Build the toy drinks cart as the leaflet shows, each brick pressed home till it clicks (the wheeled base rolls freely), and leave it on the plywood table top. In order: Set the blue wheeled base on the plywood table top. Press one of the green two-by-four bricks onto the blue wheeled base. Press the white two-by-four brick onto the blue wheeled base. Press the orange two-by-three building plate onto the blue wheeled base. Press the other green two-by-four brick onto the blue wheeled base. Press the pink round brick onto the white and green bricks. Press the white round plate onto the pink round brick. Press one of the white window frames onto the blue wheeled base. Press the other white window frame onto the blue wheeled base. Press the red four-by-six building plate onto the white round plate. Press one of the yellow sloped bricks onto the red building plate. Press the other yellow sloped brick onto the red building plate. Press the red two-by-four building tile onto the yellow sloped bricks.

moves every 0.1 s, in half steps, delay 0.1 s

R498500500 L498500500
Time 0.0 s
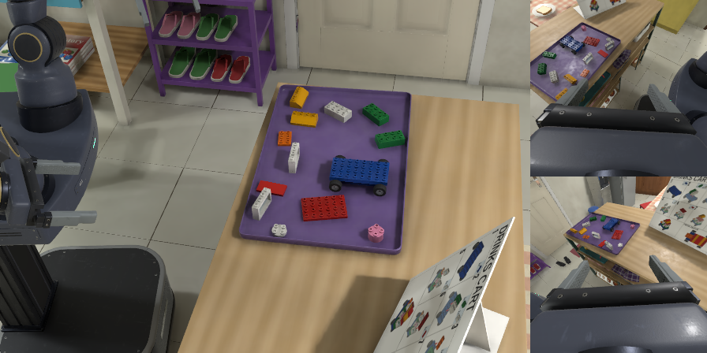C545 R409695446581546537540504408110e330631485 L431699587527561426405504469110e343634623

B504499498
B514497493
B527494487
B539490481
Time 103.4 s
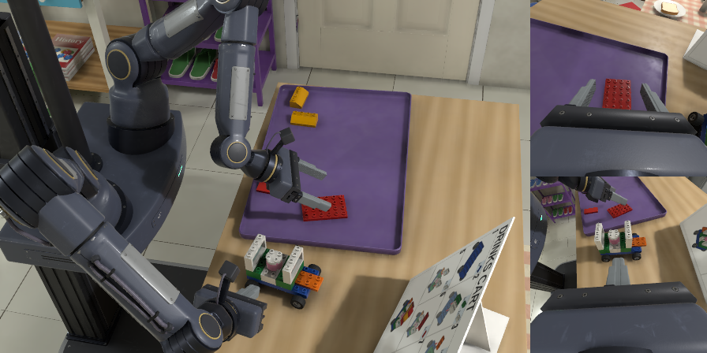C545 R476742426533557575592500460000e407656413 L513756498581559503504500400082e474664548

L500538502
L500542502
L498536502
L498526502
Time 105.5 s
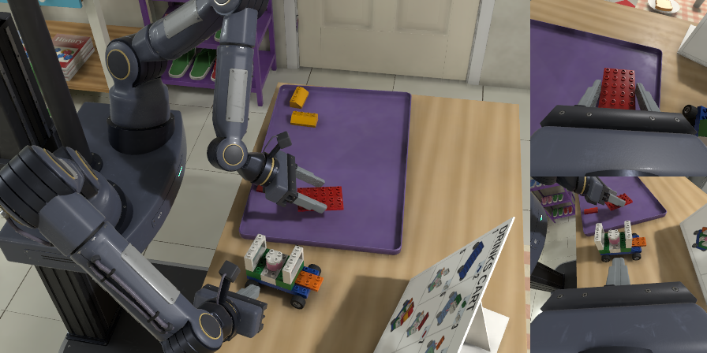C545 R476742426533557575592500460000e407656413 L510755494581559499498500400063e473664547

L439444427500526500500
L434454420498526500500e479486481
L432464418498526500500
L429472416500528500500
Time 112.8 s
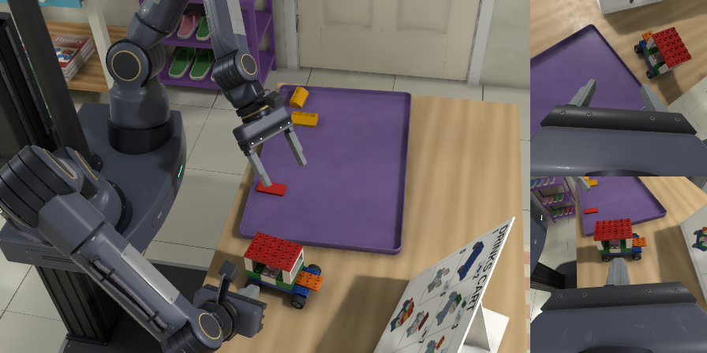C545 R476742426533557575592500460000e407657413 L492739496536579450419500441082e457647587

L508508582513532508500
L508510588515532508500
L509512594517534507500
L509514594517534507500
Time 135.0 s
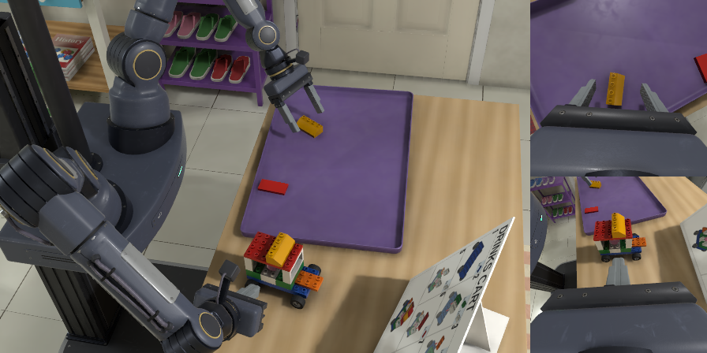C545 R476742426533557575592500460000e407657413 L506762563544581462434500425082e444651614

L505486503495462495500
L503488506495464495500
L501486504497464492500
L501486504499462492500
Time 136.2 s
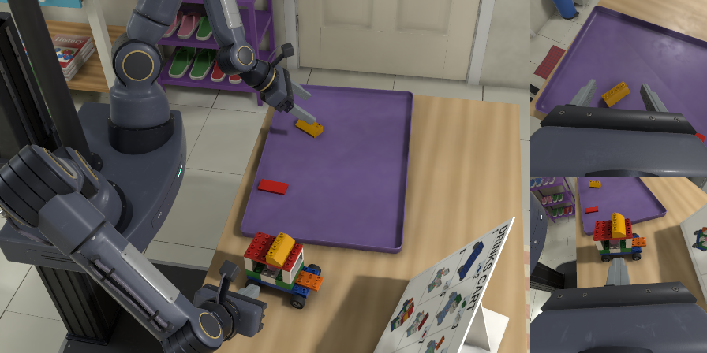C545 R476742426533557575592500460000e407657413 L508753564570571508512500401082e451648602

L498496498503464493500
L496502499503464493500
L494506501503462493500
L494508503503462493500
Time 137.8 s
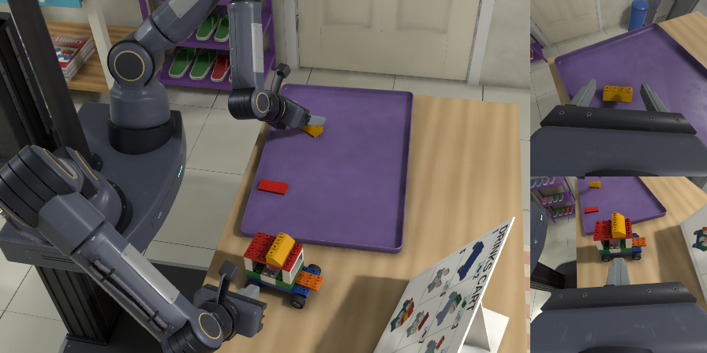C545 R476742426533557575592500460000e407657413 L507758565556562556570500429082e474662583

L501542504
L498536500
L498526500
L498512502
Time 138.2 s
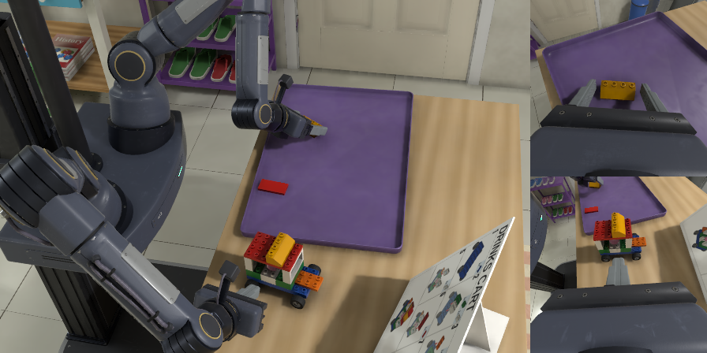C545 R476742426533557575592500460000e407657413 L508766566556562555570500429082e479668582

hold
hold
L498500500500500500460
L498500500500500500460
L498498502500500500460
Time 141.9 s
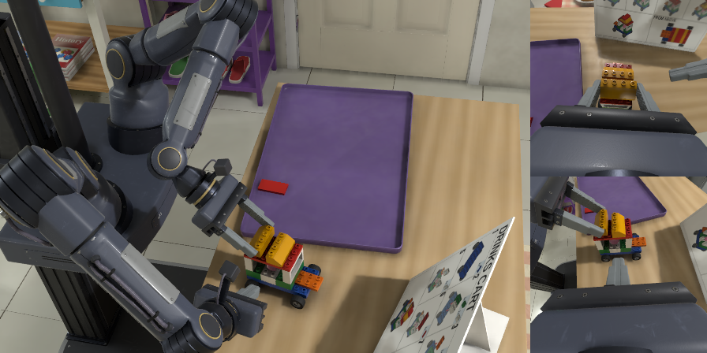C545 R476742426533557575592500460000e407656413 L480741454571562466457500410063e468665534

hold
hold
L499498504
hold
L499498504
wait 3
L510502498
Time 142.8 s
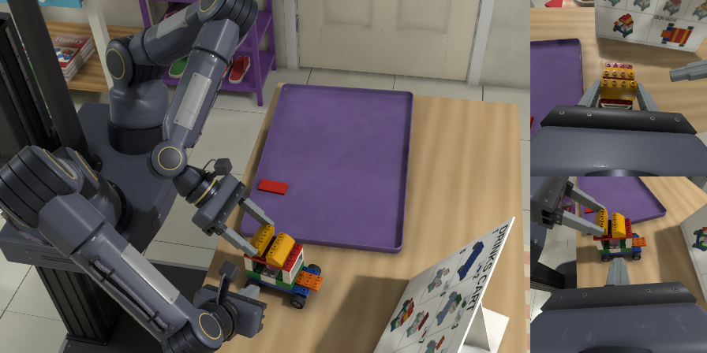C545 R476742426533557575592500460000e407656413 L480741454571562467457500410063e468665534

L518506497
L512508498
L502506502
L498508502
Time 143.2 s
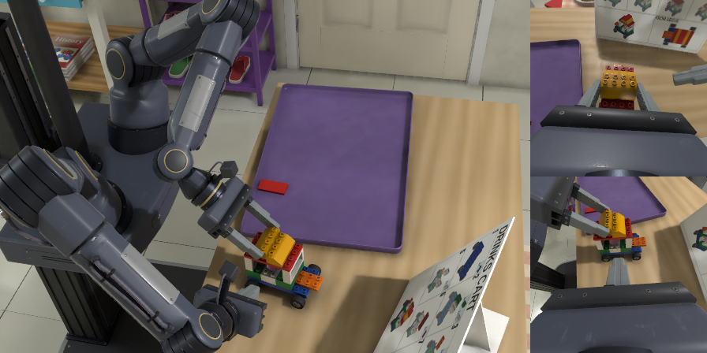C545 R476742426533557575592500460000e407656413 L483743453571562467457500410063e469666534

L498512502
L496510503500500502500
L496510503
hold
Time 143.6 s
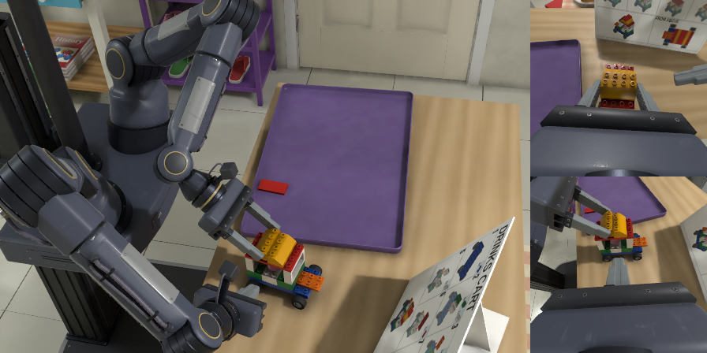C545 R476742426533557575592500460000e407656413 L483743453571561466458500409063e469667534

hold
hold
L496502503
L496496503
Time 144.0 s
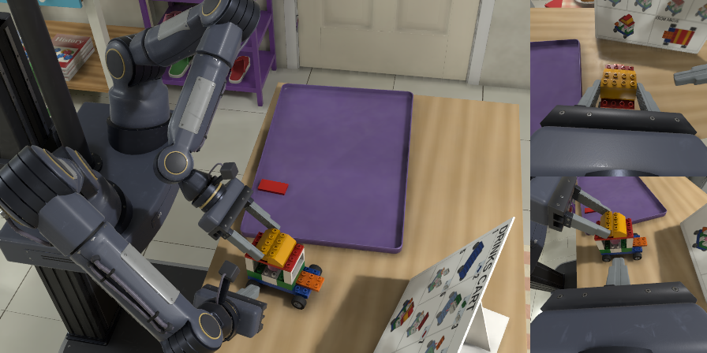C545 R476743426533557575592500460000e407657413 L483743453571561466458500409063e469667534

L498494500
hold
hold
L498502502
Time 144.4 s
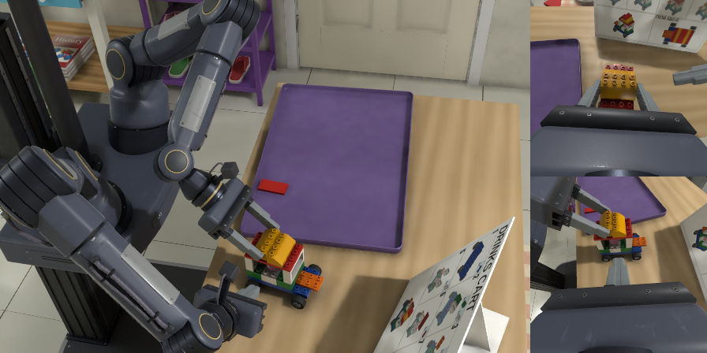C545 R476742426533557575592500460000e407656413 L483743453571563467457500410063e469666534

L498508502
L498510502
L498508502
hold
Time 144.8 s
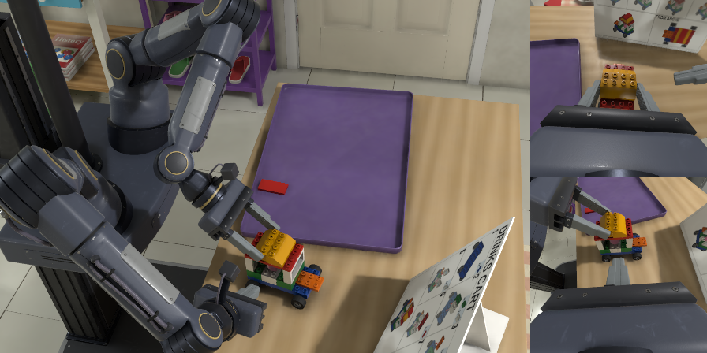C545 R476742426533557575592500460000e407656413 L483743453571562467458500409063e469667534

hold
hold
hold
L498516502503500504500
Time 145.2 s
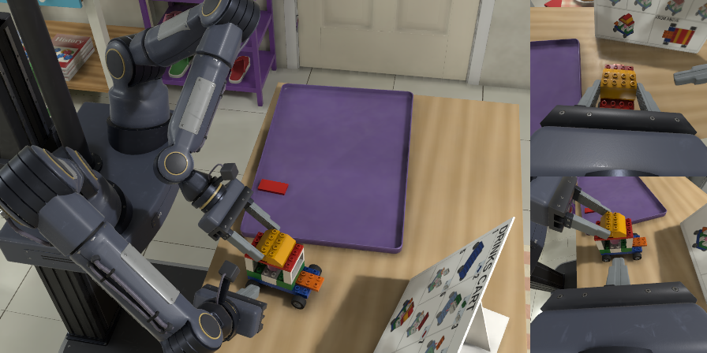C545 R476742426533557575592500460000e407657413 L483743453571562466458500409063e469667534

L498524502
L496530503503500506500
L496530503
L496528503505500507500
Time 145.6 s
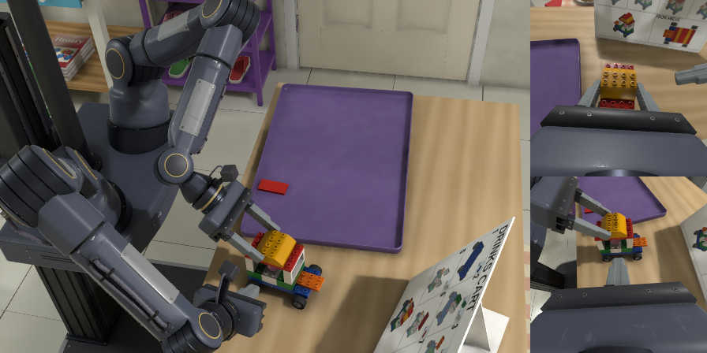C545 R476742426533557575592500460000e407657413 L483744453571561467458500409063e469667533

hold
L496520503503500506500e510514500
L496510503503500504500
L496502503501500504500
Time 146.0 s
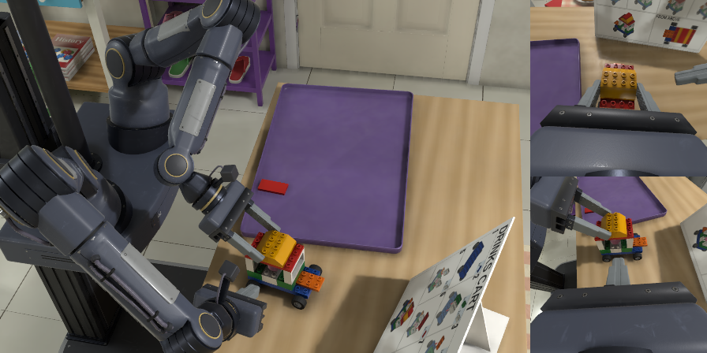C545 R476743426533557575592500460000e407657412 L483744453572561467458500409063e470668533

L496494503500500502500
L496490503
L498488502
hold
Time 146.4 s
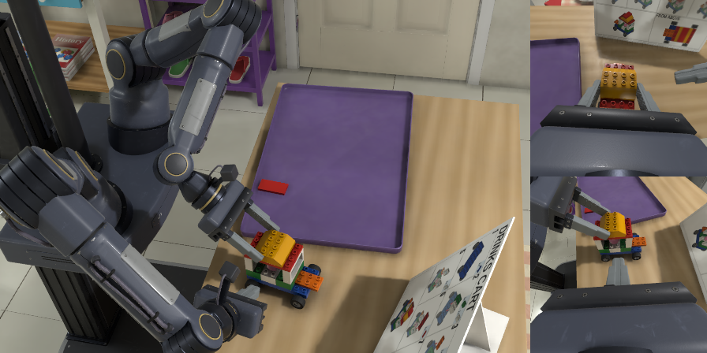C545 R476742426533557575592500460000e407657413 L483744453571562467458500409063e470667534

hold
hold
L498502502
L498504502
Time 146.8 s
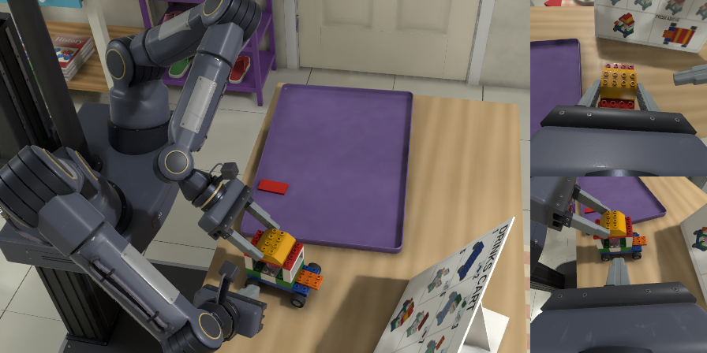C545 R476742426533557575592500460000e407656413 L483743453571562467458500409063e470667534

L498504502
L498502502500500500513
hold
hold
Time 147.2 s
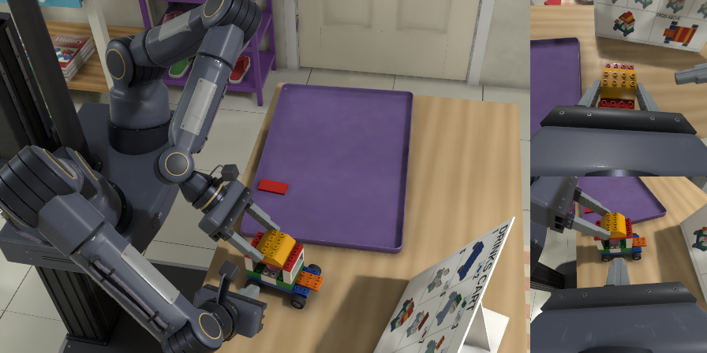C545 R476742426533557575592500460000e407656413 L483744453571563467458500409063e470668534

hold
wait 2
L498496502
L498478502
L499458506498500500474
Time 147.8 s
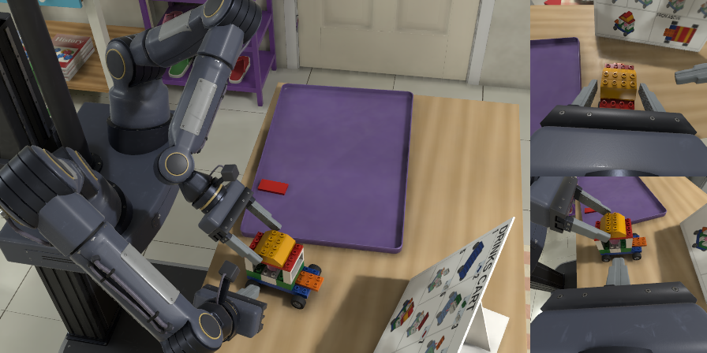C545 R476742426533557575592500460000e407656413 L483744453571563467458500409076e470668534

L499448529
L499448555500498500500
L500468583502496500500
L500496599502494500500
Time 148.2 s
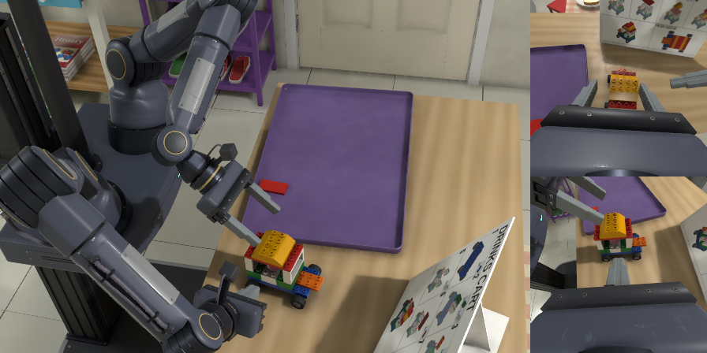C545 R476742426533557575592500460000e407656413 L483734459571562467458499409076e468660542

L500512609500494500500
L500520608500494500500e503484568
L500526609500494500500e505492566
L501532605500494500500
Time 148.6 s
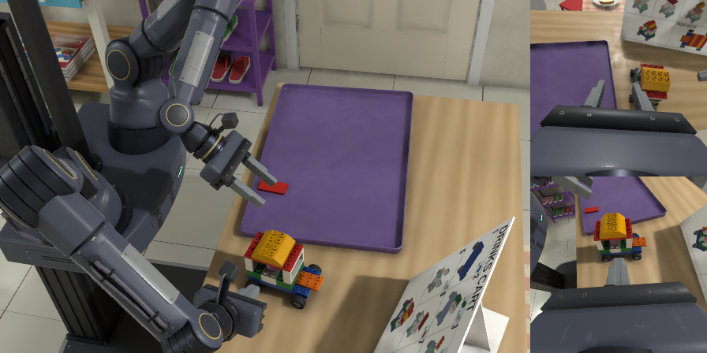C545 R476742426533557575592500460000e407656413 L483735481572562470461500408050e468655557

L501540603500492502500
L500546599502492502500
L499554589502494500500
L498560573500494500500
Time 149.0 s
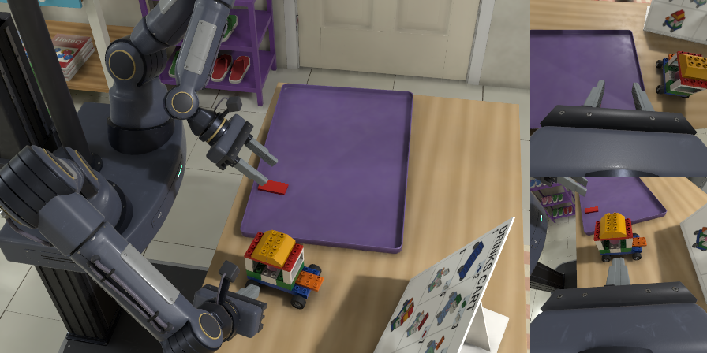C545 R476742426533557575592500460000e407657413 L484744503573563473466500406050e469654569

L498556551
L498542527
L498524511
L499508504
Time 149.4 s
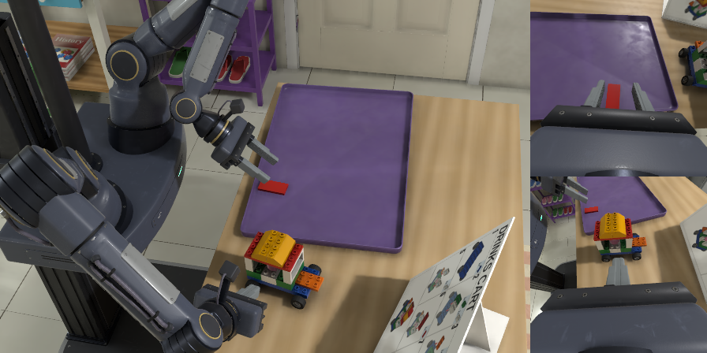C545 R476742426533557575592500460000e407657413 L484755514574563475468500405050e475662570

hold
hold
L505510505
L510524509
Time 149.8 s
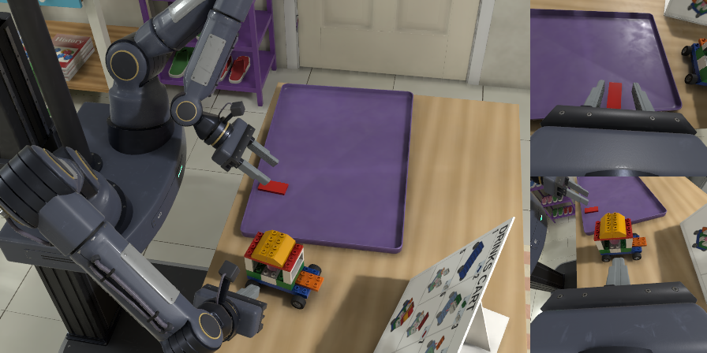C545 R476742426533557575592500460000e407656413 L484756514574563475468500405050e476663569

L506538509
L501544504
L498538502
L498526502
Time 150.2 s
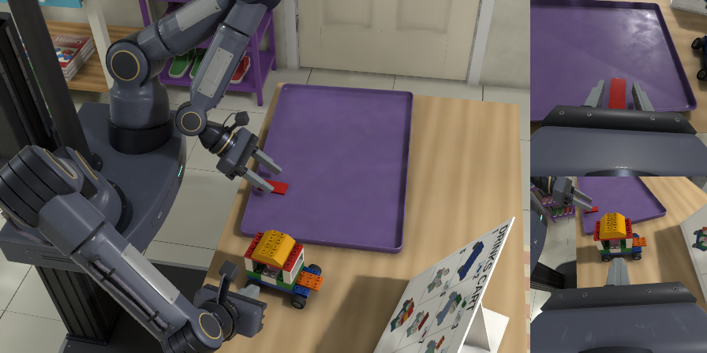C545 R476742426533557575592500460000e407656413 L485765515574563475468500405050e481671567

L498514502
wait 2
L498498502500500500460
L498498502500500500460
L498498502500500498460
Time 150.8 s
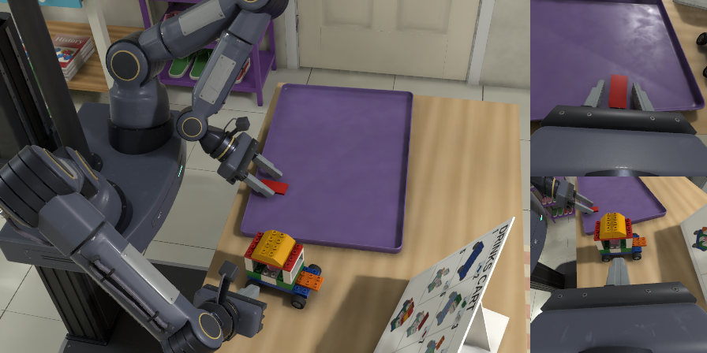C545 R476742426533557575592500460000e407656413 L485768515574563476469500405050e484675565

hold
L498500500500502500463
hold
L498496502
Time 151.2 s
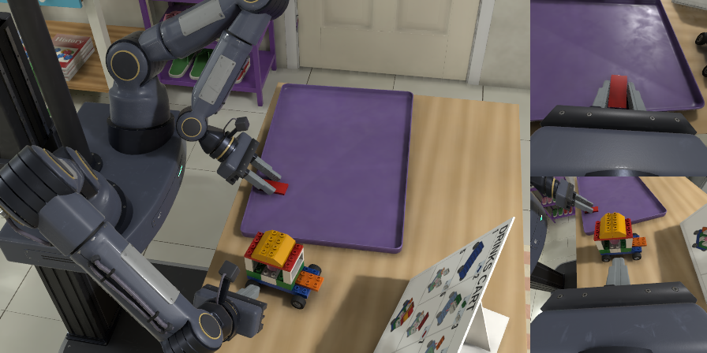C545 R476742426533557575592500460000e407656413 L485768515574563475468500405031e484675565

L498478502
L498456500
L499436492500512500500
L499428484500524500500
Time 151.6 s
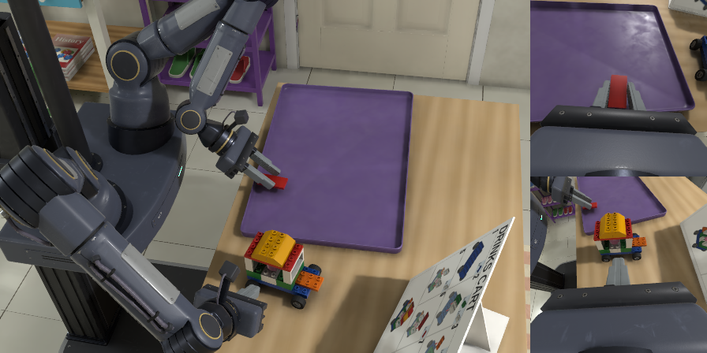C545 R476742426533557575592500460000e407656413 L485761515573563474467500406031e481669567

L498432476500532500500
L497446468500536500500
L498456462500538500500
L499460460498538500500
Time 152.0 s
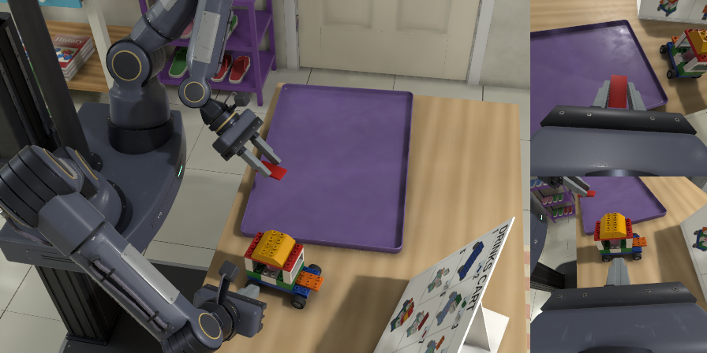C545 R476742426533557575592500460000e407657413 L485748509565563458445501416031e467654581

L499462456498538500500
L498464454500538500500
L498468452500538500500
L496472452498536500500
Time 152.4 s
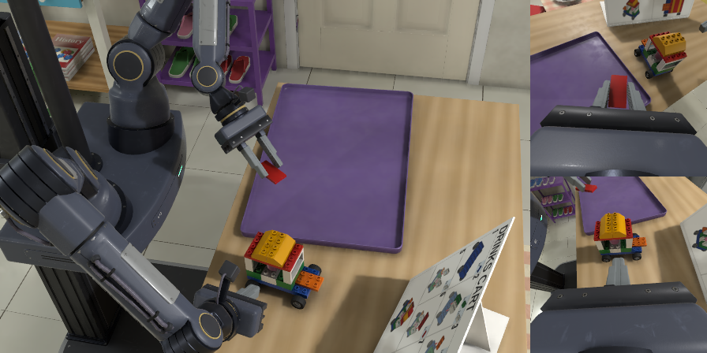C545 R476742426533557575592500460000e407657413 L485740498550563441424501435031e459648588

L496476450498536500500
L498476450500538500500
L497476448500538500500
L495478448500538500500
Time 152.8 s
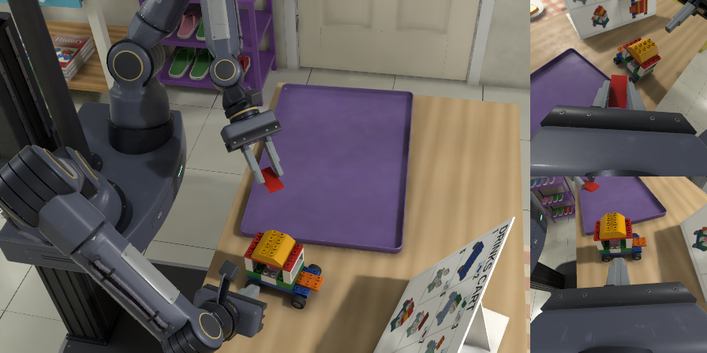C545 R476742426533557575592500460000e407657413 L485735487532563429409501459031e457647587

L495482448500538500500
L496486450498536500500
L497486448498536502500
L498488450500538500500
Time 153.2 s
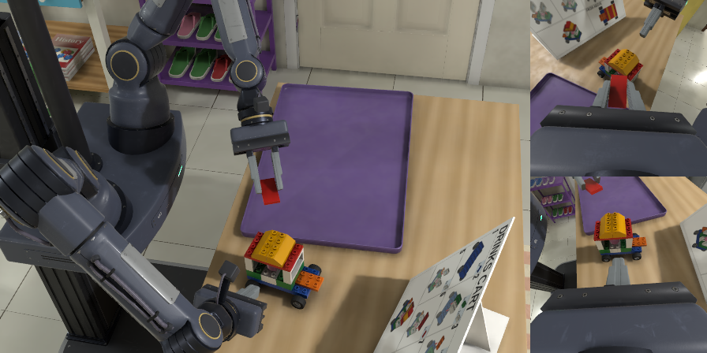C545 R476742426533557575592500460000e407656413 L484732475511563423401500486031e459647581

L496490450500538500500
L496494450500536500500
L496496450500536500500
L495500448498536500500
